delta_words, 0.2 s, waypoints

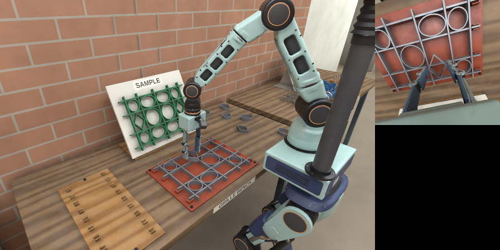R 19 565 813, 0 100 1, -73 0 -69, 57. Base. Camera 650, 0 48 88, 100 0 0

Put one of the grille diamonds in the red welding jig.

R left 23 down 2 near 52 cw 1 close 9 B500500500
